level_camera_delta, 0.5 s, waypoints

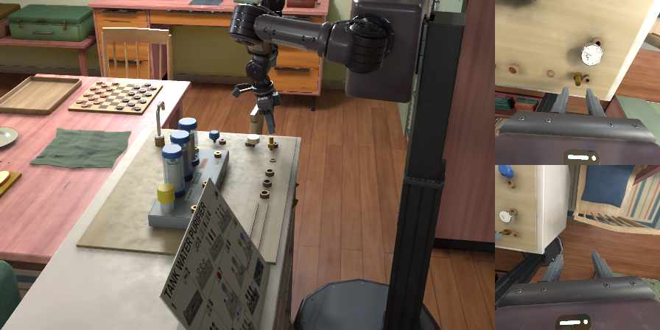R 85 695 2028, 0 100 0, -10 0 99, 55. L 76 827 1744, 21 98 -1, 6 0 100, 33. Base. Camera 922, 0 49 87, 100 0 0

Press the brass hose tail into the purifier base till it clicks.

R500500500 L500545499 B500500500
